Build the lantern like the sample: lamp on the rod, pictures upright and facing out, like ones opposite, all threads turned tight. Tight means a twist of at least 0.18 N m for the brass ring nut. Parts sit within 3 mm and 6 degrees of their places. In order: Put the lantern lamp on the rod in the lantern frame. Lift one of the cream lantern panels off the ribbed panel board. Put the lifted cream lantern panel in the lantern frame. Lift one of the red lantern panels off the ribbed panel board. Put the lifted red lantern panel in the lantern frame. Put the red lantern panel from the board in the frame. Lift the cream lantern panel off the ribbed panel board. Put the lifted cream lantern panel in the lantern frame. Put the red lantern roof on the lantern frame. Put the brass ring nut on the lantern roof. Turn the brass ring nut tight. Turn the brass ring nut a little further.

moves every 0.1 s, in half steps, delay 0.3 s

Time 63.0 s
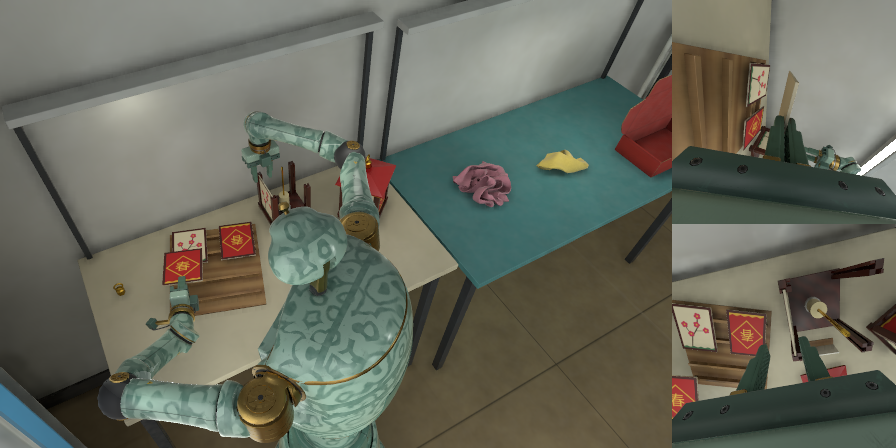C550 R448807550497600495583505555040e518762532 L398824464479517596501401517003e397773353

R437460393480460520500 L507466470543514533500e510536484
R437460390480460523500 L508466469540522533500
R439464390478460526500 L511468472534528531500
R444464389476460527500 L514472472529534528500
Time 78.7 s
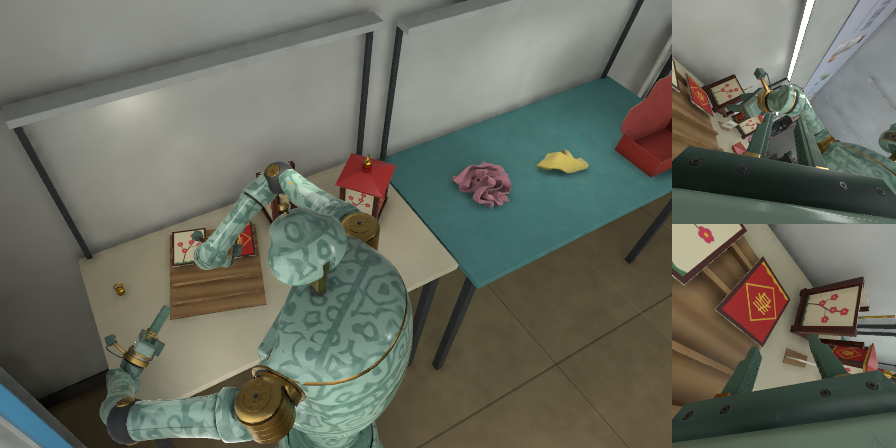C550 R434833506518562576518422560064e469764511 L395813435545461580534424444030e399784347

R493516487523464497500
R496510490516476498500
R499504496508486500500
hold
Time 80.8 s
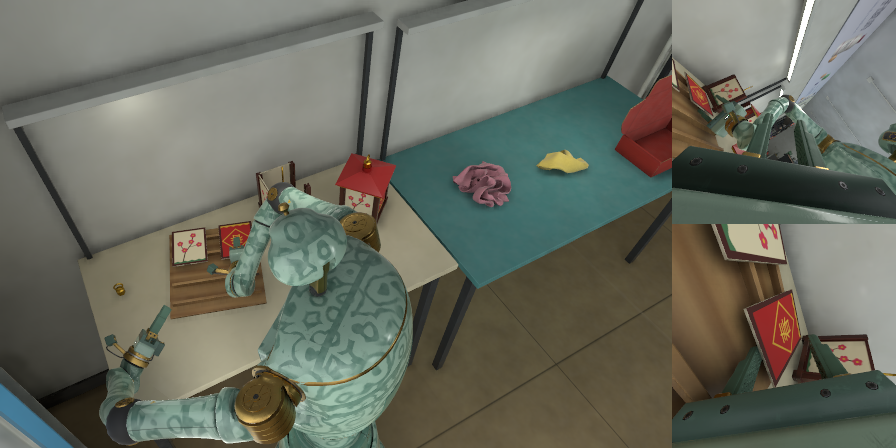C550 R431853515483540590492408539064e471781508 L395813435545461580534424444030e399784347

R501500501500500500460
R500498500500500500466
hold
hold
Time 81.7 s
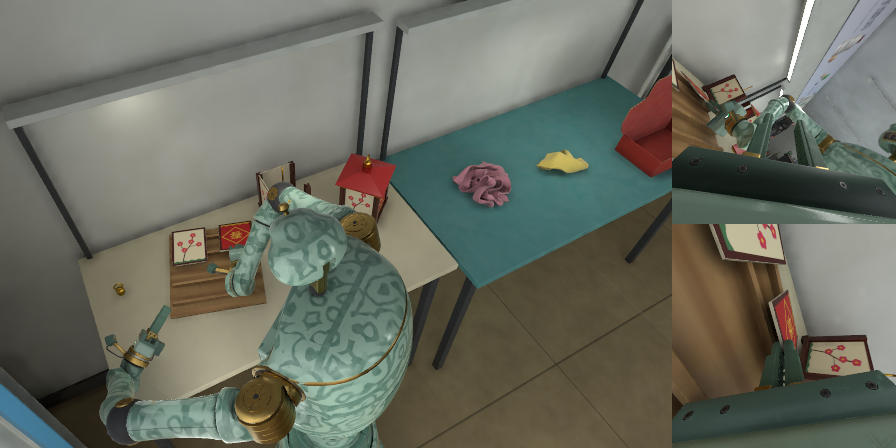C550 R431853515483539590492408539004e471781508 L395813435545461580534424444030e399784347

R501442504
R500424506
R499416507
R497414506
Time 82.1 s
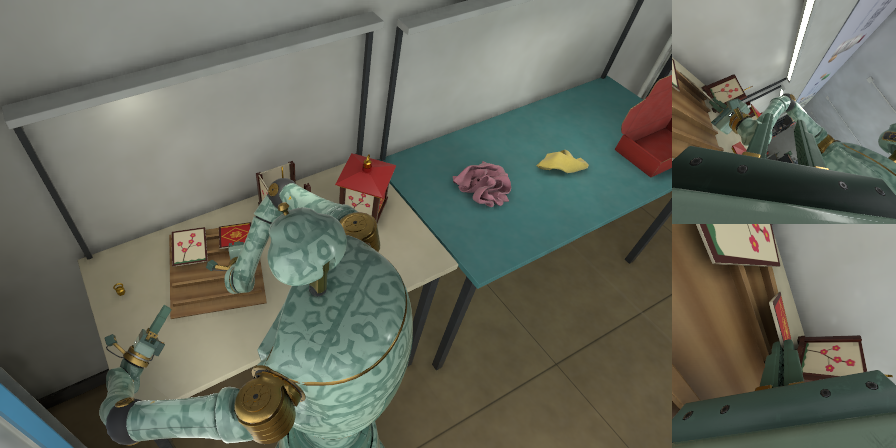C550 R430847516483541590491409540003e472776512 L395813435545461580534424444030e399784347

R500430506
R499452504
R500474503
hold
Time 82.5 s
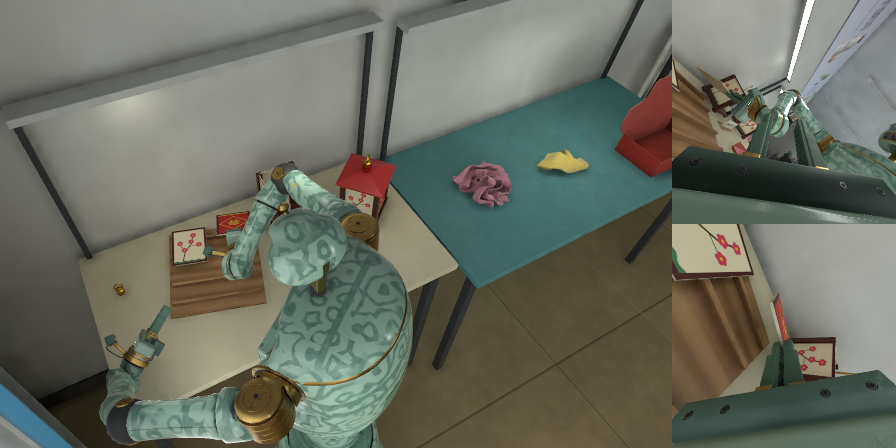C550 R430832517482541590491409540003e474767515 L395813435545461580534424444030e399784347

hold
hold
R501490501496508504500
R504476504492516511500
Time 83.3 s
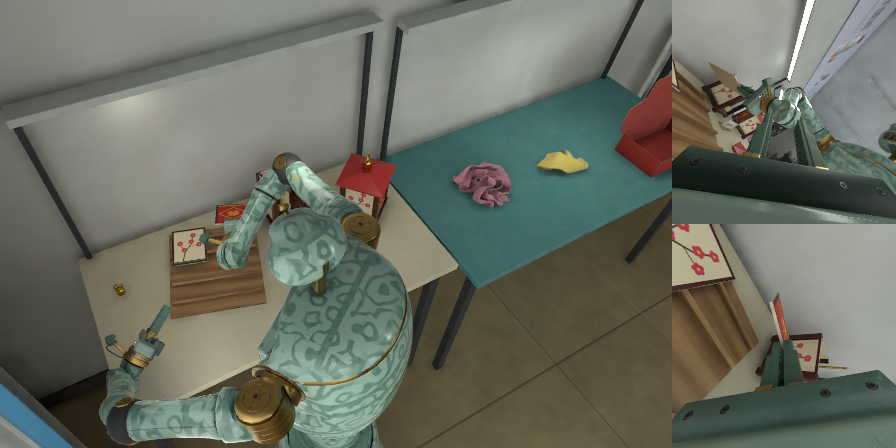C550 R431821518489545589504411545003e475757517 L395813435545461580534424444030e399784347

R516422515471556544500
R519424515474558541500
R521424518474558538500
R524426518474560538500
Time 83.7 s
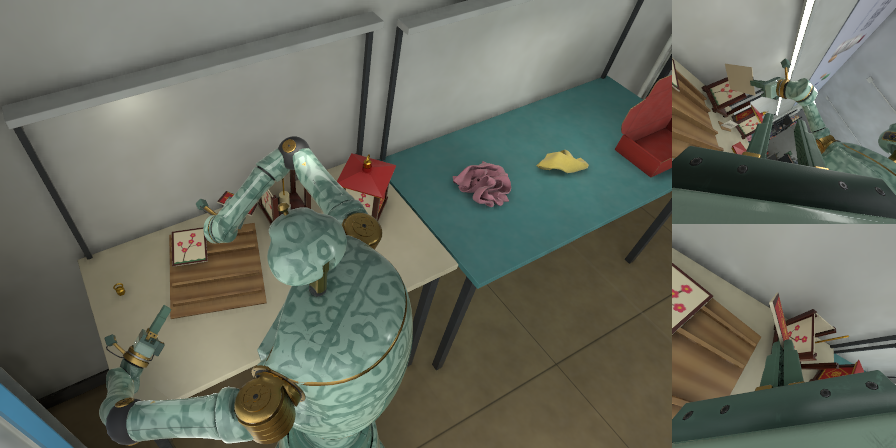C550 R433808521504559581542426552003e479747518 L395813435545461580534424444030e399784347

R530430521476562538500
R536436521478562537500
R543444519481566537500
R550456518483568534500
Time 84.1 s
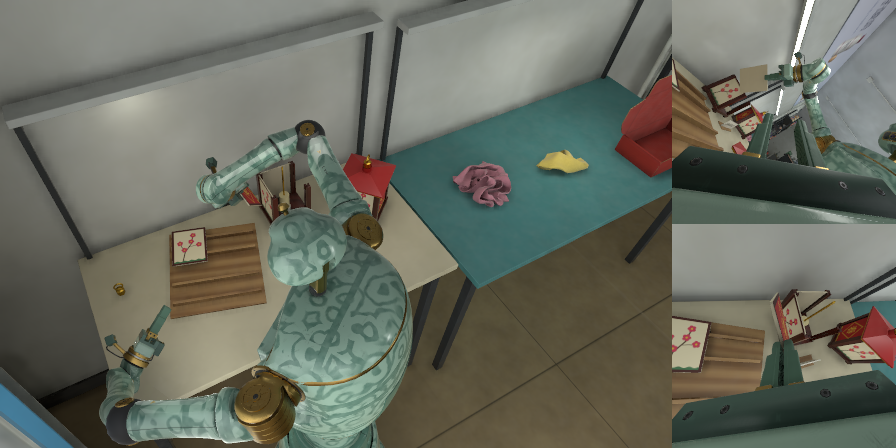C550 R438790525517577561584456532003e492732521 L395813435545461580534424444030e399784347

R558462518483570534500
R561468521485572533500
R563478528483570531500
R561488537482570530500e582530522
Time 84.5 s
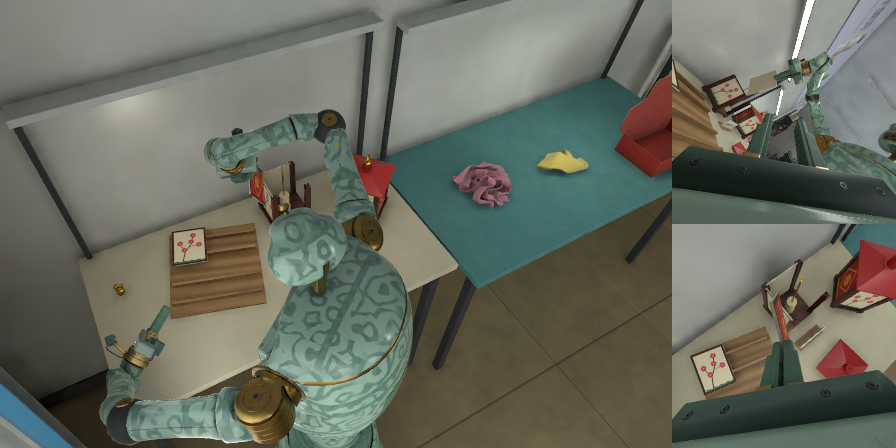C550 R448780528520589540598483489003e507726524 L395813435545461580534424444030e399784347

R561502552481570529500e584556526
R562514563479566527500e579566522
R557518564479562524500e571570516
R552516559479556521500
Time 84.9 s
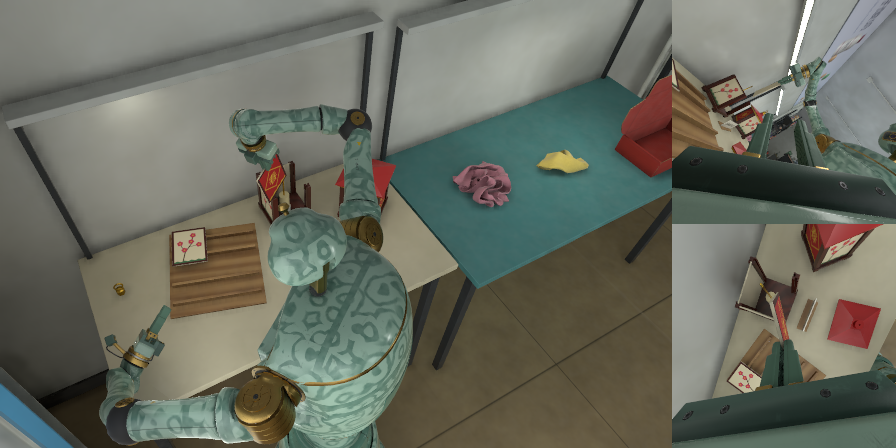C550 R461777536514597519582500442003e525732528 L395813435545461580534424444030e399784347

R539512543485542516500
R524508529492526511500
R510502513499512504500
hold
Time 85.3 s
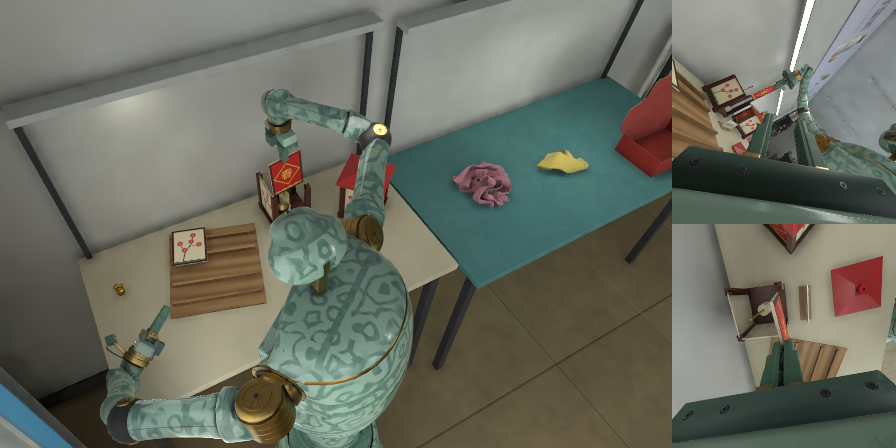C550 R471781547503600501554500416003e536742530 L395813435545461580534424444030e399784347

hold
hold
R503506500
R501514499497498500500
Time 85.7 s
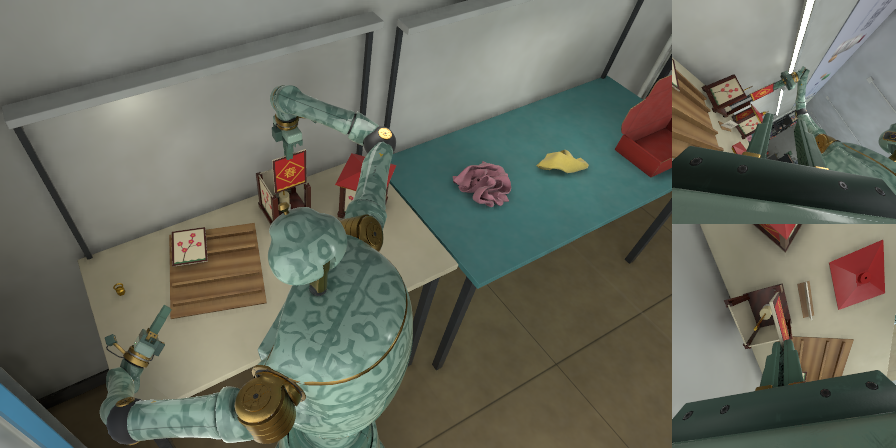C550 R473781549500600500547500412003e539746530 L395813435545461580534424444030e399784347

R500520500
R500524500
R500522500500498500500
R501518499
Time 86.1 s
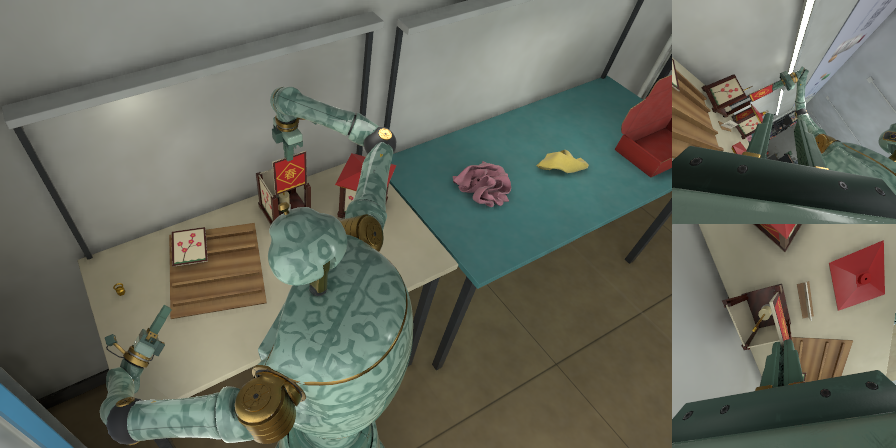C550 R473784549500600498548499412003e540747530 L395813435545461580534424444030e399784347

R501512499
R501508499
R500504500
hold
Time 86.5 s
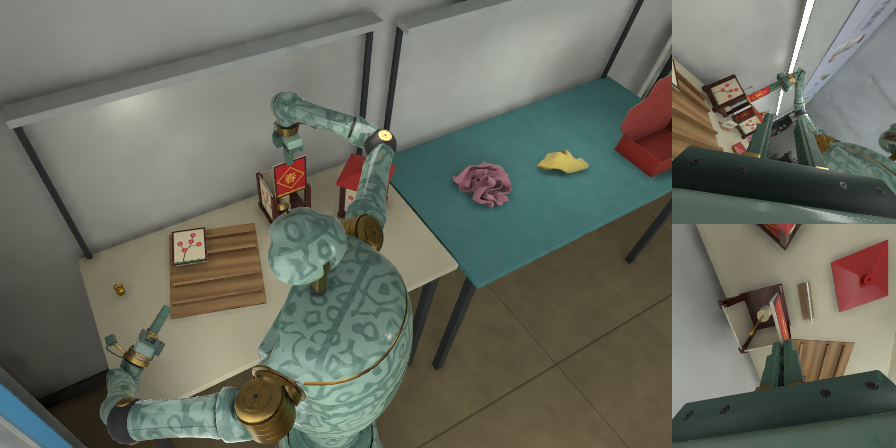C550 R473788549500600498549499413003e540748530 L395813435545461580534424444030e399784347

hold
hold
R501510499
R501524499
R499546499
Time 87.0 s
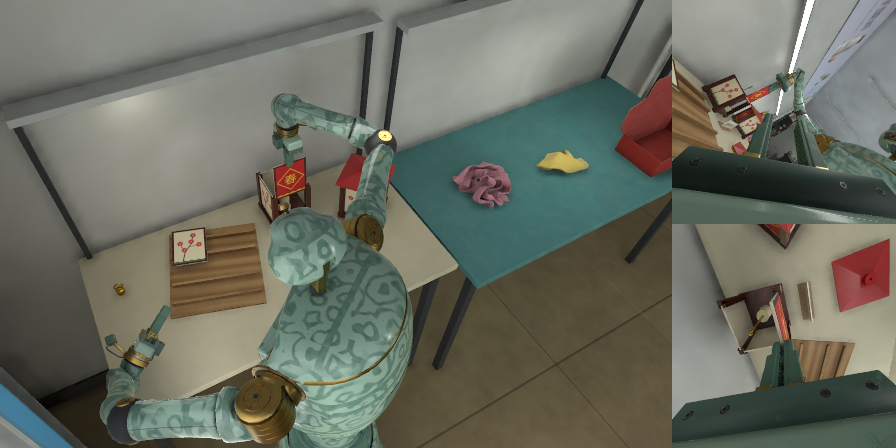C550 R473789549500600498549499413003e540749530 L395813435545461580534424444030e399784347

R500566500500502500500
R500582500
R500588497
R500588497
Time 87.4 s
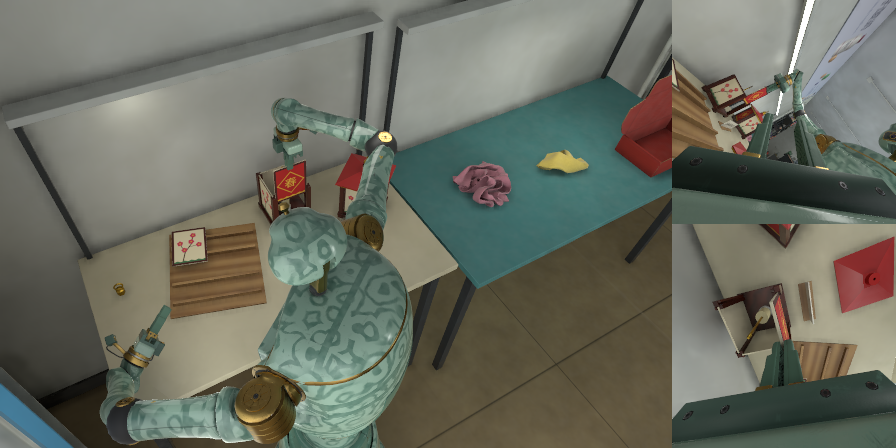C550 R473796549500600498548498413003e541751530 L395813435545461580534424444030e399784347

R501584499
R501566499
R501546499
R500528497
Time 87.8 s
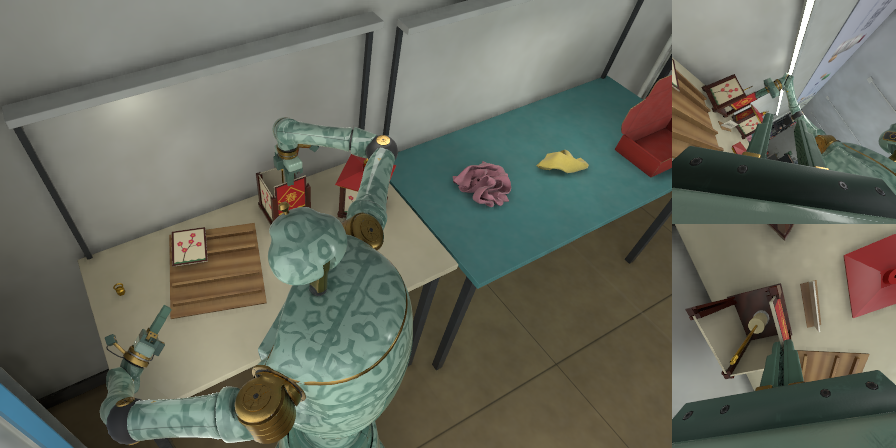C550 R473813549500600498548498412003e542754530 L395813435545461580534424444030e399784347

R500514500
R501512499
hold
hold
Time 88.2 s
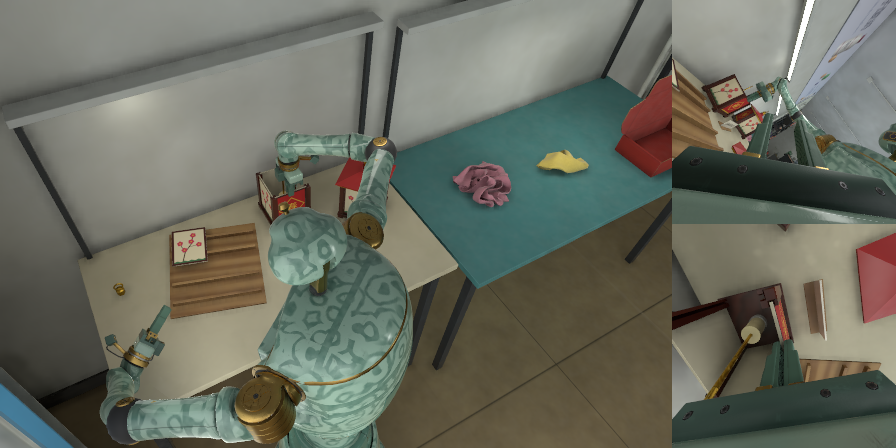C550 R473823549500600499547499412003e541756530 L395813435545461580534424444030e399784347

hold
R501512499497498500519
hold
hold
R499500499500500500500
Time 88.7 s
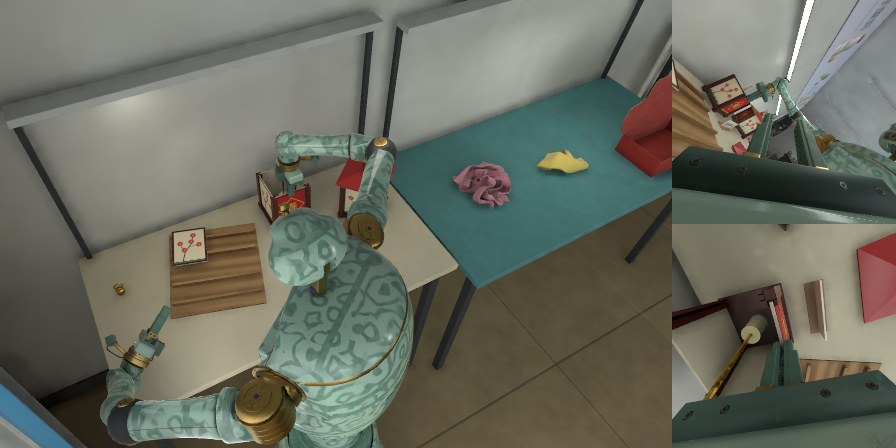C550 R473823549499600499548499412003e541756530 L395813435545461580534424444030e399784347

hold
hold
hold
R501490501 L507488504501504504500
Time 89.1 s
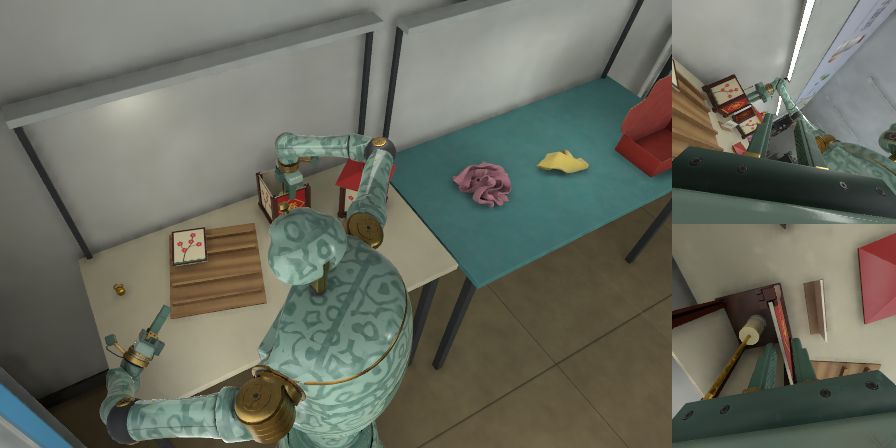C550 R473824549500600498548498412022e541756530 L395813435545461580534424444030e399784347

R501480501 L517474508503510508500
R501460499 L533452515506518514500
R500442497501500499540 L546434522507526521500
R493438493504494496540 L558418526507532527500
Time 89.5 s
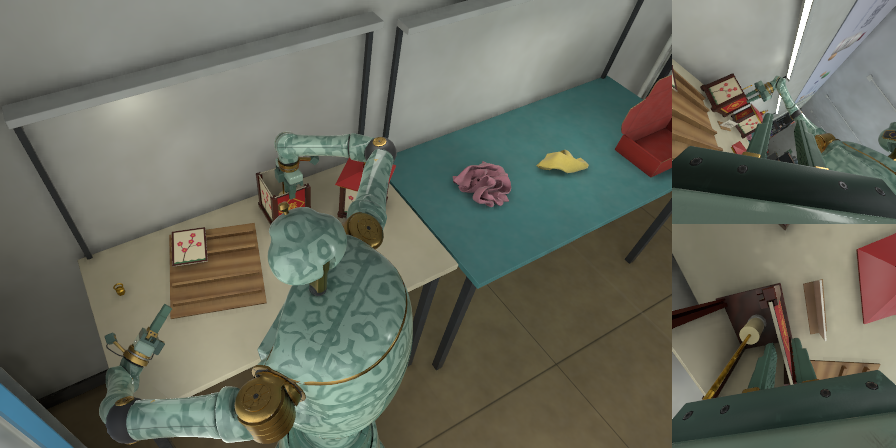C550 R473823549500600498548498412022e541756530 L397811436549462578535426442030e399782348

R483444486507484490524 L564412526507536532500
R470470473514468480500 L568412525507536535500
R456496465521456473500 L570416520506536537500e498412545
R447516457524448467500 L570418518506536540500
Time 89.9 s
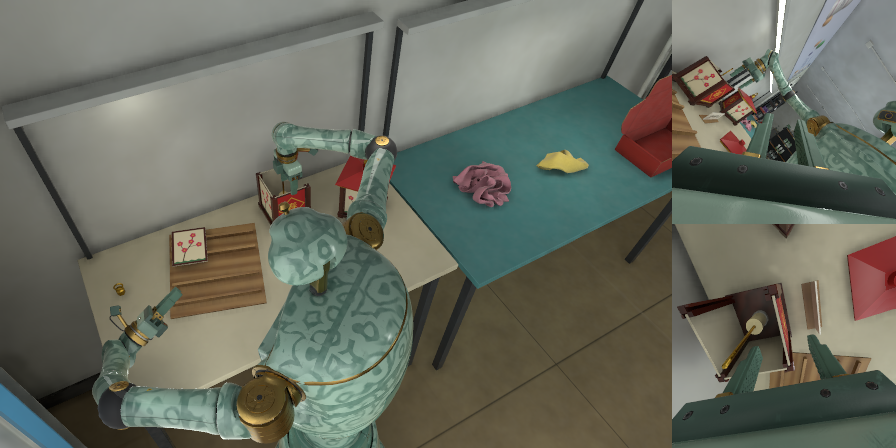C550 R471811547503600501553499415064e540753531 L408795441571469563534436431030e396770353

R443524455524444467500 L567424515505536541500
R441528454524440464500 L564432512505532538500
R440528453522440463500 L555442509503526534500
R436526451521440462500 L540458505500520525500
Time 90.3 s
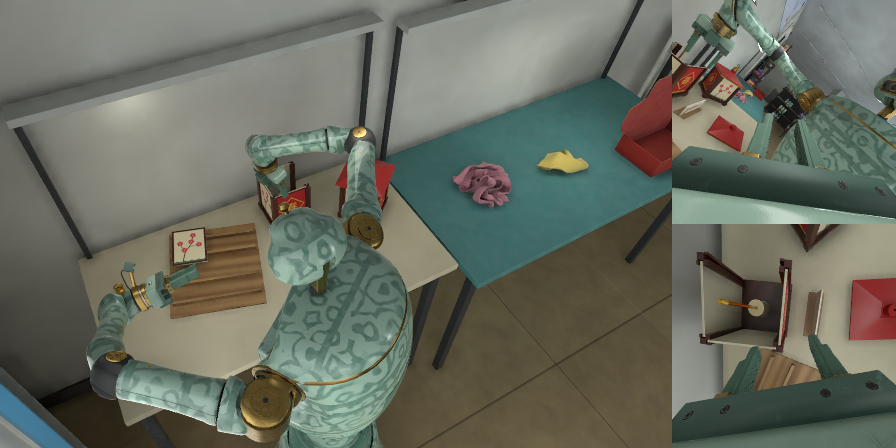C550 R462812541519597518576497435064e526748532 L421779444589487544531447421030e397755360

R434526450518440462500 L525474503500512517500
R433528451517438460500 L513488501501506507500
R433526451516438457500
R432526450516440457500 L501498499500500500500
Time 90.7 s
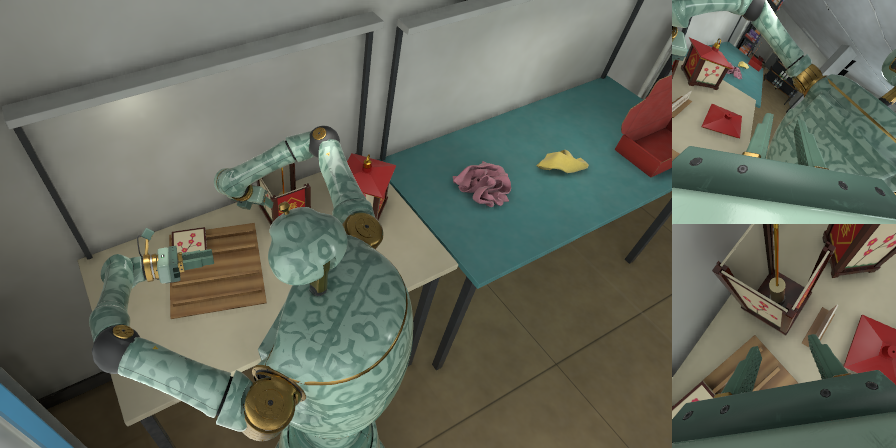C550 R449818531531585543594479473064e499745528 L432769446596507527527455415030e400740366

R429526447515440459500
R427526446514438457500
R424528446515438456500
R422528446515438456500 L500500500
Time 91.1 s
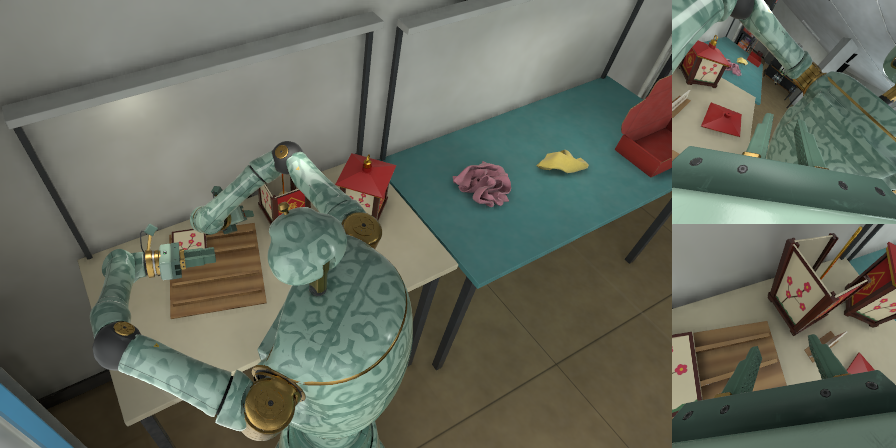C550 R434824521531568566586451511064e475749516 L433768446596508526527456414030e401738367

R422530443515438456500
R422530443518438456500
R422530443518440459500
R422528443517442460500
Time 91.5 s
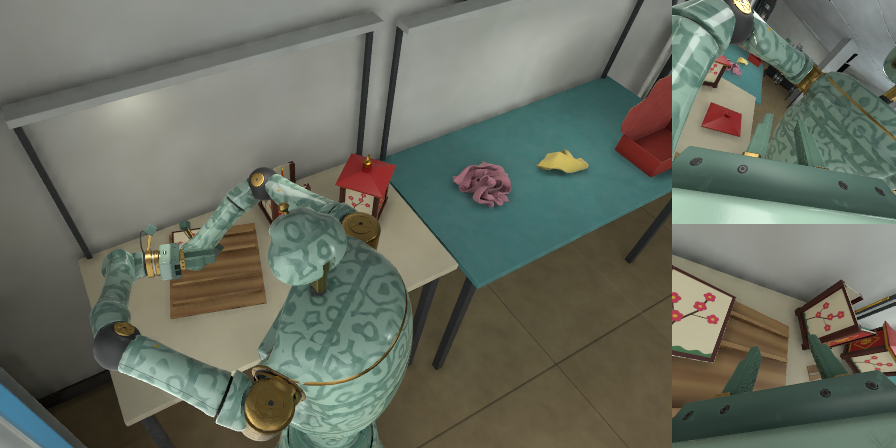C550 R418830510516553583553424538064e459759500 L433768446596508526527456414030e401738367

R427526448515446464500
R446520461512458473500
R466512478507474484500
R483504492503486491500
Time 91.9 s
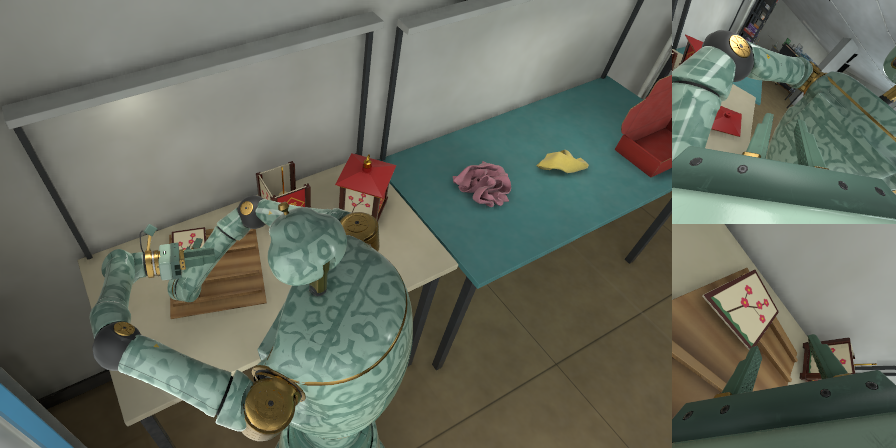C550 R399838496491541591504409541064e452775483 L433768446596508526527456414030e401738367

hold
hold
hold
hold
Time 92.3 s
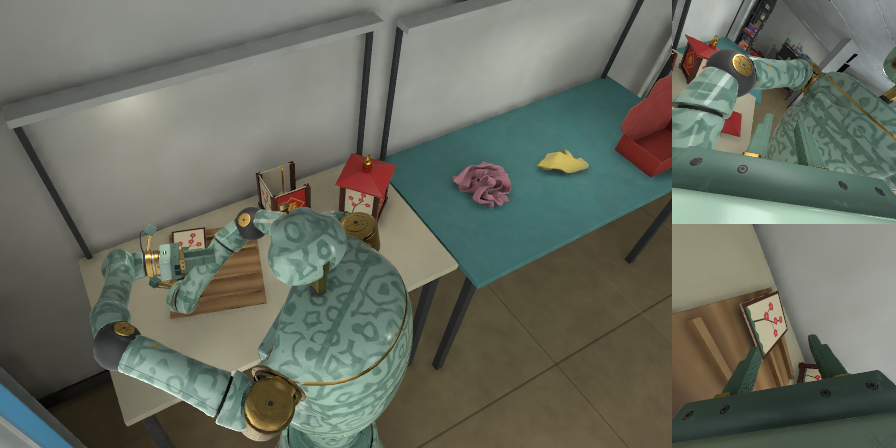C550 R394840493483539590492408538064e451778480 L433768446596508526527456414030e401738367

hold
R499510507
R496522516
R495540528
R492550537497498500500
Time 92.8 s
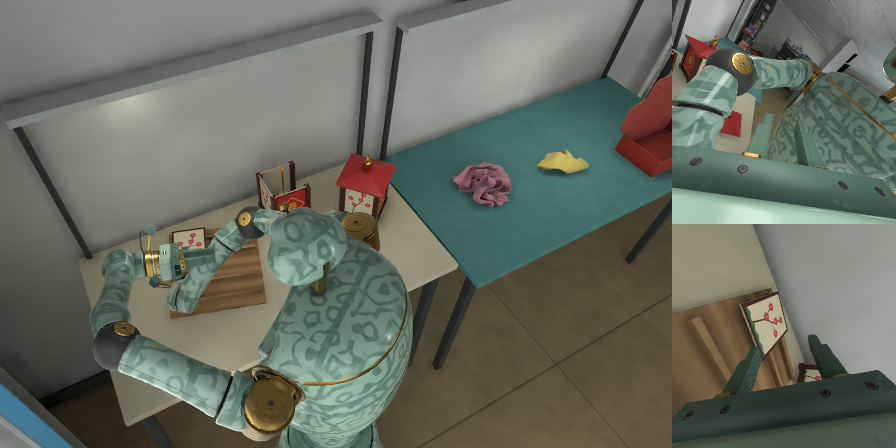C550 R394841494482539590492408538064e452778480 L433768446596508526527456414030e401738367

R491550538
R491540538
R492524531
R493510527
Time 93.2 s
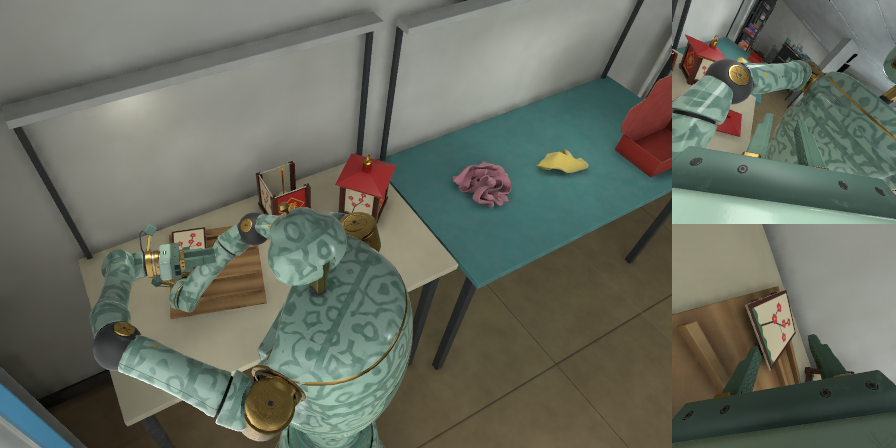C550 R393849500483540590492408539064e453783479 L433768446596508526527456414030e401738367

R497500520
R499500513
R499500507
hold
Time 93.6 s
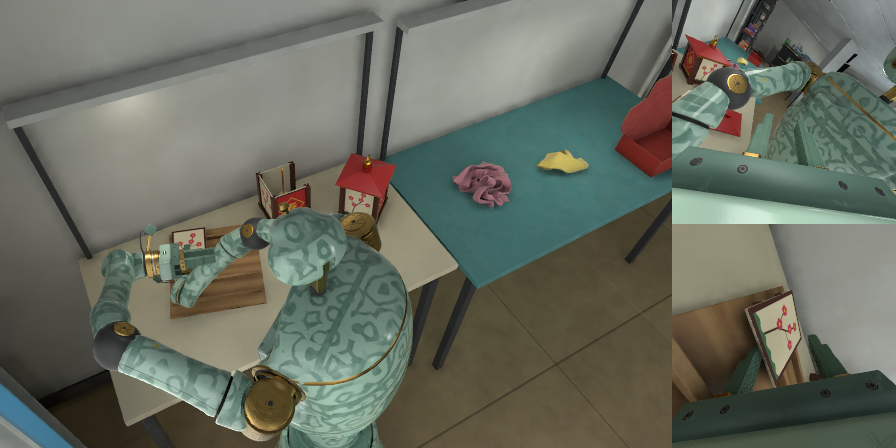C550 R391854507482540590492408539064e454787478 L433768446596508526527456414030e401738367

hold
R501498499500500500460
R501498499500500500460
R500498500500500500460
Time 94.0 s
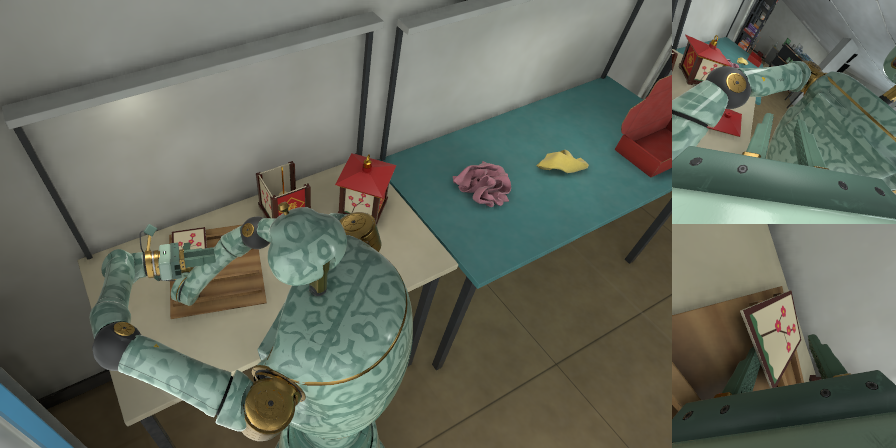C550 R391854508482540590492408539064e454787479 L433768446596508526527456414030e401738367

R500498500500500500476
hold
hold
hold
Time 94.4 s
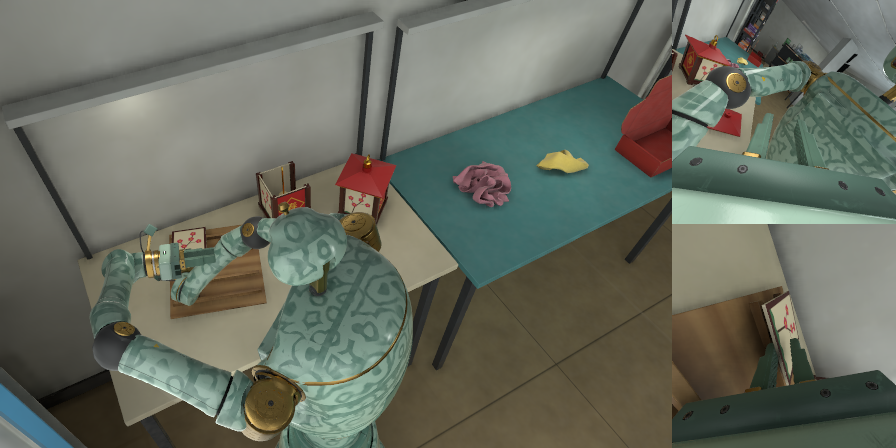C550 R391854508482540590492408539005e454787479 L433768446596508526527456414030e401738367

R501498499
R501490499
R501476501
R501462501
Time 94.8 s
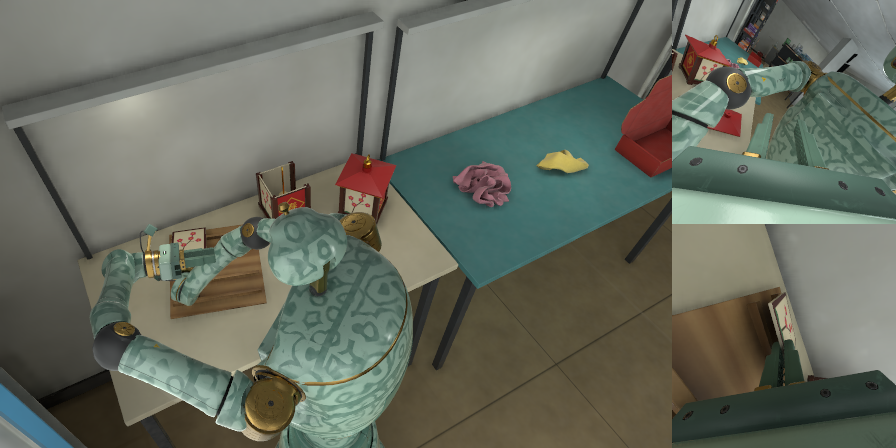C550 R391853508482539590492408538004e454787479 L433768446596508526527456414030e401738367

R500438506
R500424506
R499414507e499440533
R500416506e499440527
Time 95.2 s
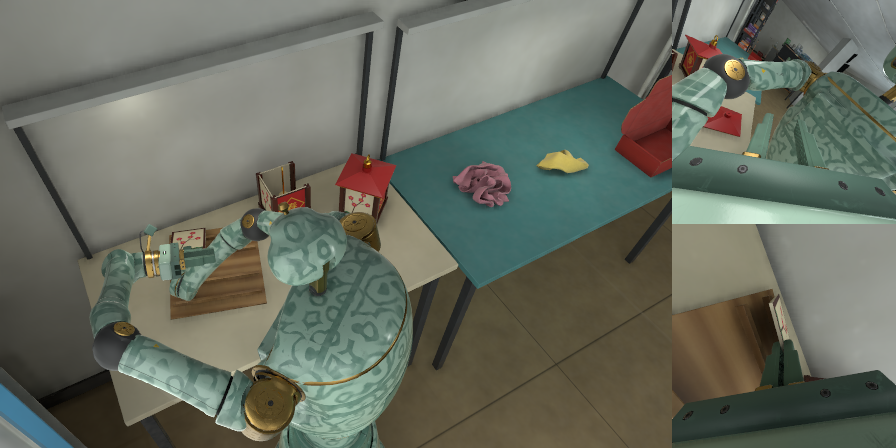C550 R391845509482541589491409540003e454780485 L432768446596508526527456414030e401738367

R500434506
R501456504
R500478503
R500490500
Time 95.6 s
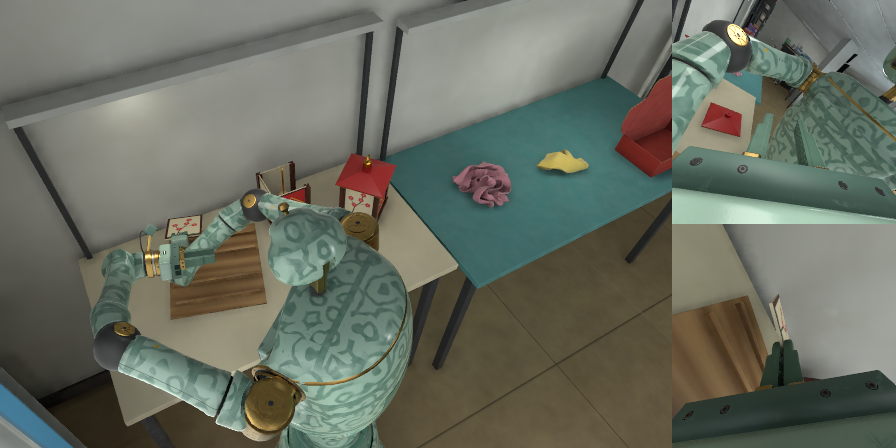C550 R390830510481541589492409540003e454771490 L433768446596508526527456414030e401739367

hold
hold
L497504494501498493510
L490512490504494484500
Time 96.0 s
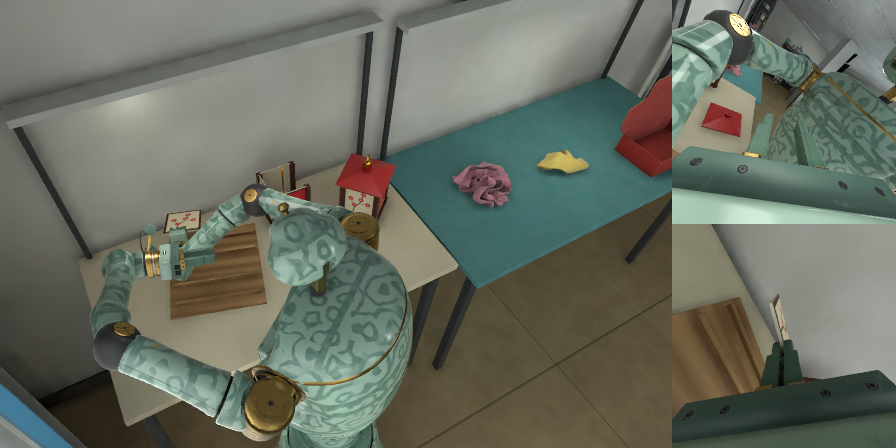C550 R390826510482540590491409540003e455767492 L433768446596508526527456414030e401738367

L479524482507490470500
L470532473509484459500
L466538469511482452500e483584461
R501498499 L461542465512480448500
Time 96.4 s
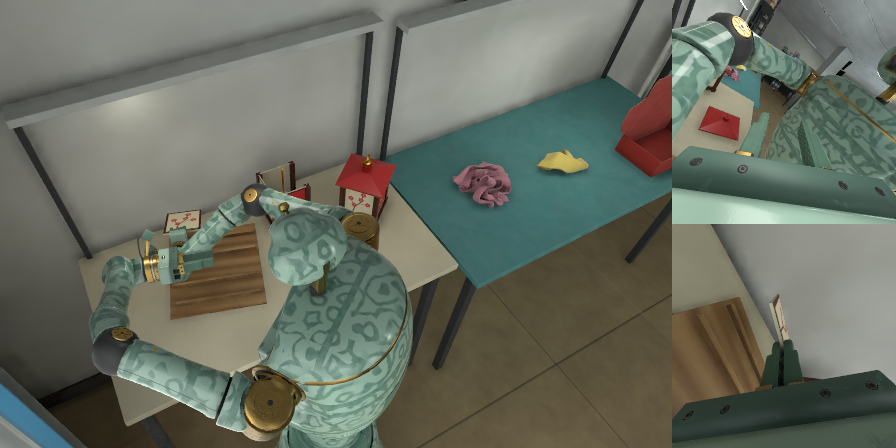C550 R390826510482540590492409540003e455767492 L431770445596500529526455414040e400741366

R507494493494502500500 L460542467512480448500
R511486486484504502500 L457544467512480448500
R519470471470506502500 L456544465512480448500
R529460459459508502500 L454546464512480448500
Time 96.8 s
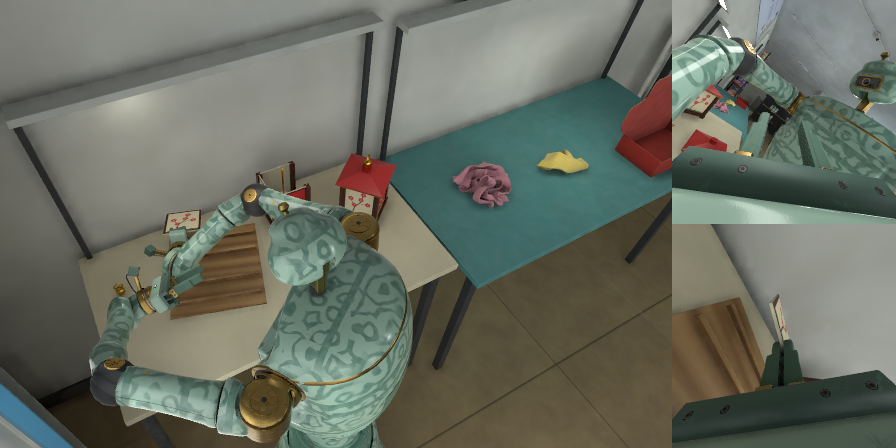C550 R390826510482541589492409540003e455767492 L423778438584465540521453414040e396759358

R533448449449508503500 L459542465512482450500
R535444442445508505500 L461540468511484455500
R536440437443508506500 L470530476508486466500
R536440437445506505500 L481520485505492477500
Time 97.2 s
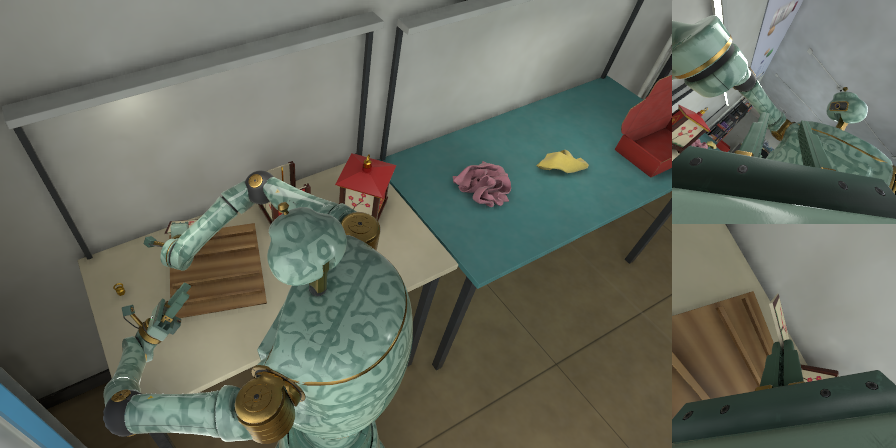C550 R396818501484564575496424565003e459757500 L411789430555430546515454413040e400785348

R536436435443504506500 L491508494504496487500
R536434432442502508500 L500502500
R536430432444500509500 L501498501500500500500
R537424427444498509500
